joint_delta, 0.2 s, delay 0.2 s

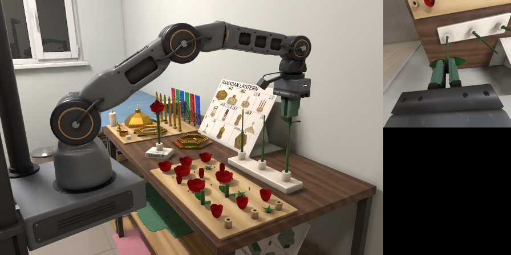R joints 21 50 49 0 80 -15, 622 -219 252, 1 0 -100, 11 99 0, 11. Torso joints 586. Base. Camera -167 -760 476, 58 76 -28, 79 -61 -2

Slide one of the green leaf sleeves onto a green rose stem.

R500520549500430500489 B500500500
